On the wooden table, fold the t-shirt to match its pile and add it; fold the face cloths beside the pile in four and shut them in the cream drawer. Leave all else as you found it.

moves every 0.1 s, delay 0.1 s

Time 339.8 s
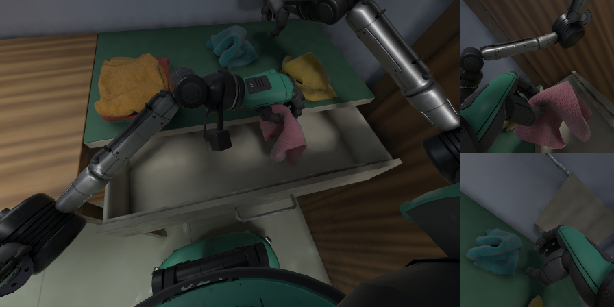C562 R532564378485591540474458587034t515522625i521571625m504572625r488572621l473574609e604558281 L539576310556582513421557480007t517462623i520439625m505442626r488446622l472445609e430582252 E486549

L536514508
L535515508
L534516507i500519493e525496508
L533518507l500501500e519490513
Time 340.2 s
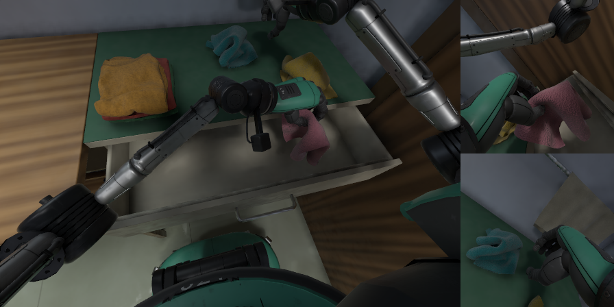C562 R532564378485591540474458587034t515522625i521571625m504572625r488572621l473574609e603558281 L555582313556582512421557480007t517461623i520439625m505442626r488446622l472445609e443581256 E486549

L531521508m500513495e515485516
L529523508e515484515
L527525508r500501500e518485513
L525527508t503467483m500514494r500502500e520486511
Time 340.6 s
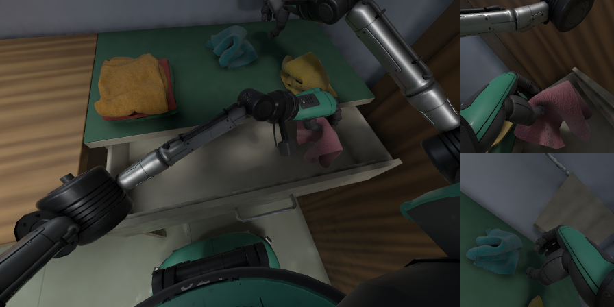C562 R532564378485591540474458587034t515522625i521571625m504572625r488572621l473574609e603558281 L569591317556582512421557480007t517462623i521439625m505442626r488446622l472445609e450576263 E486549

L520524507e518489508
L513517506i499519492e515493504
L506509503e508496502
Le502498501
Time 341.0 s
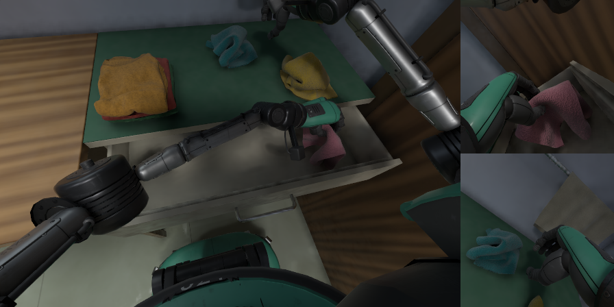C562 R532564378485591540474458587034t515522625i521571625m504572625r488572621l473574609e603558281 L576600319556582513421557480007t517462623i521439625m505442626r488447622l472445609e458571266 E486549

L500500500
hold
hold
hold
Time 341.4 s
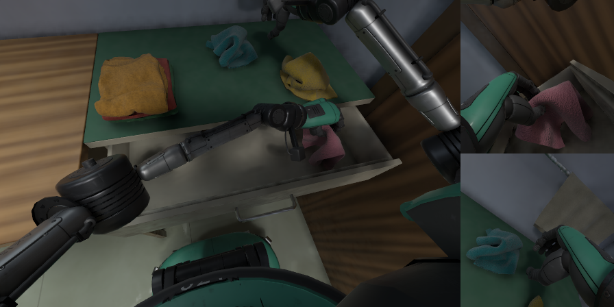C562 R532564378485591540474458587034t515522625i521571625m504572625r488572621l473574609e603558281 L576601319556582513421558480007t517462623i522439625m505442626r488447622l472445609e459571266 E486549

hold
hold
hold
hold
L504505502501501497500
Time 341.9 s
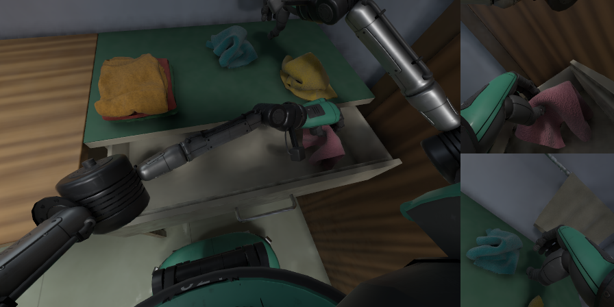C562 R532564378485591540474458587034t515522625i521571625m504572625r488572621l473574609e603558281 L576601319556582513421558480007t517462623i522439625m505442626r488447622l472445609e459571266 E486549

L507511504502501493500e514510489
L507516505503501490500e519515483
L504516505504501488500e522516479
L499514502503500491500e513511485
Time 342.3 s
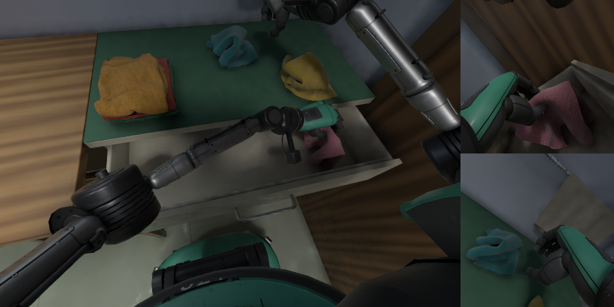C562 R532564378485591540474458587034t515522625i521571625m504572625r488572621l473574609e603558281 L579604321563576514426565483006t517462623i522439625m505442626r488447622l472445609e464574262 E486549

L493509499e498506494
L485506497i498520492l500501500e483505501
L480505496500500501500e474504504
L476505496500500502500e469503505
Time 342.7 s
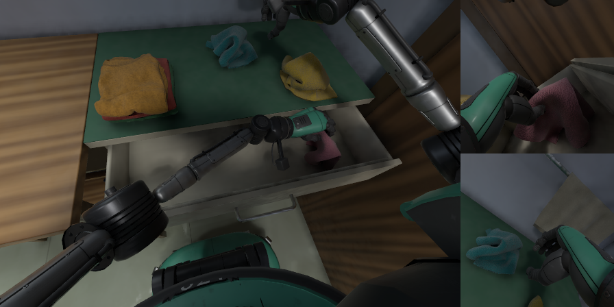C562 R532564378485591540474458587034t515522625i521571625m504572625r488572621l473574609e603558281 L577609322569570516431571484006t518461623i522439625m505442627r488447622l472446609e464578258 E486549

L475504494499500502500e469501504
L477504494499500502500e472500503
L480505495499500503500
L481507496499500504500
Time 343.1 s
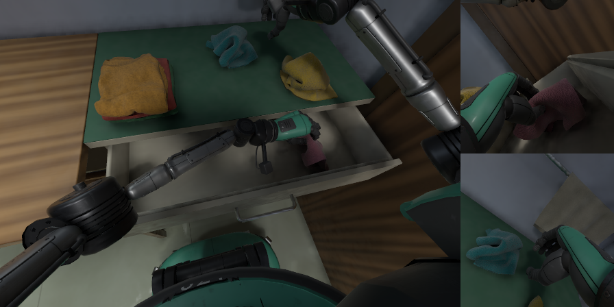C562 R532564378485591540474458587034t515522625i521571625m504572625r488572621l473574609e604558281 L566611319567573516429569484006t517461623i520438625m505442627r488447622l472446609e451579260 E486549

L481507496499500504500
L481507496499500504500
L482507496499501504500
L486506496499501503500
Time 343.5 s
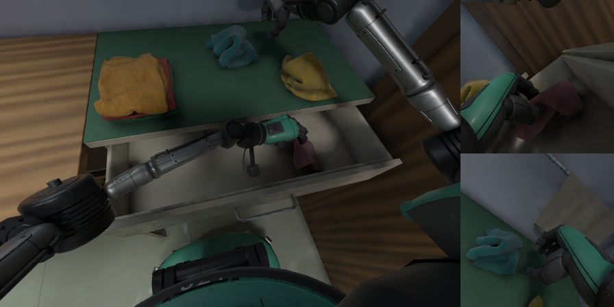C562 R532564378485591540474458587034t515522625i521571625m504572625r488572621l473574609e604558281 L558614317563577515425564483006t517461623i520439625m505442627r488447622l472446609e442578260 E486549

L490504497499500502500t503467483
L494502499
L498500500499500501500
hold
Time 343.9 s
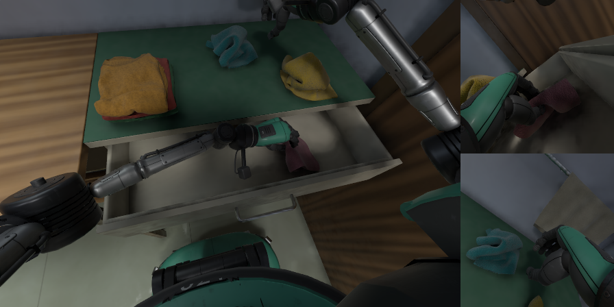C562 R532564378485591540474458587034t515522625i521571625m504572625r488572621l473574609e604558281 L553617316560579514423562483006t517462624i520439625m505442626r488447622l472446609e438577260 E486549

hold
hold
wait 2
L500501499500500501500
L499502499500500502500
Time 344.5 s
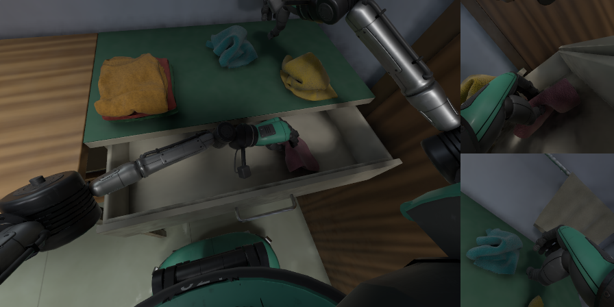C562 R532564378485591540474458587034t515522625i521571625m504572625r488572621l473574609e604558281 L553617316560579514423561482006t517462624i520439625m505442626r488447622l472446609e438576261 E486549

L497503500500500503500
L497504500499500503500
L497504499499500503500e497491508
L497504499499500504500e497489508
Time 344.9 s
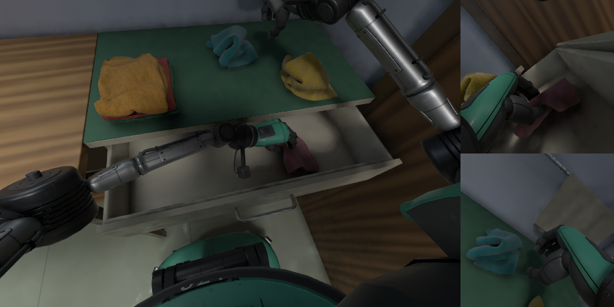C562 R532564378485591540474458587034t515522625i521571625m504572625r488572621l473574609e604558281 L552618316556582513420558482006t517462624i520439625m505443626r488447622l472446609e437575262 E486549

L497504499499500504500e498491507
L498504499499500503500e499493506
L498504499499500503500
L497503500499500504500
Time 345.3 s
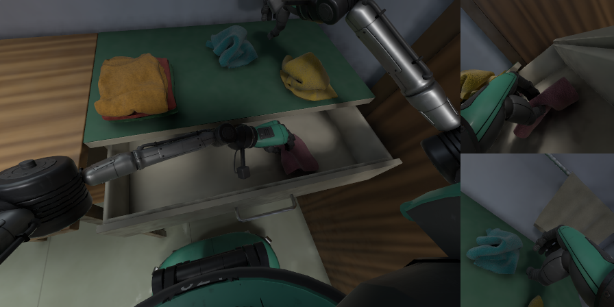C562 R532564378485591540474458587034t515522625i521571625m504572625r488572621l473574609e604558281 L550621315552584512418554481006t517462624i520439625m505443626r488447622l472446609e436571265 E486549

L497504499499500504500
L497504499499500504500
L498504499499500503500
L498504499500500503500
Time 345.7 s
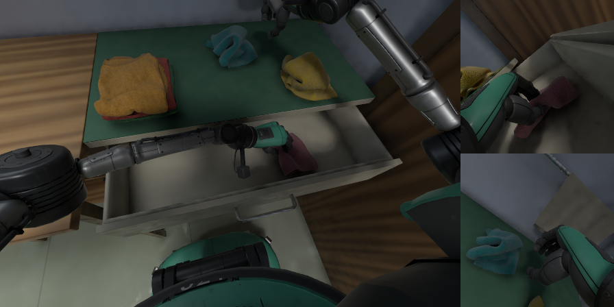C562 R532564378485591540474458587034t515522625i521571625m504572625r488572621l473574609e604558281 L549622315548587511415549481006t517463624i520440625m505443626r488448622l472446609e436567268 E486549

L498505499499500504500
L497504500499500504500
L497504500499500504500
L498504500499500504500
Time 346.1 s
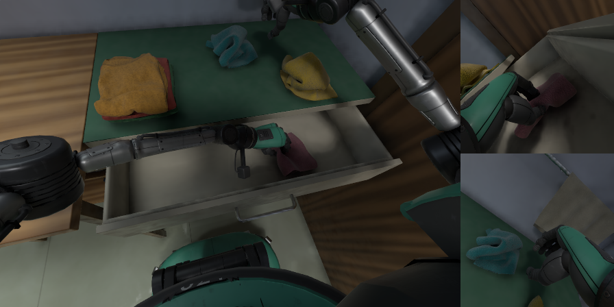C562 R532564378485591540474458587034t515522625i521571625m504572625r488572621l473574609e604558281 L548624315544589510413545480006t517463624i520440625m505443626r488448622l472446609e436564270 E486549

L498504499499500504500t503465482
hold
L499501500
hold
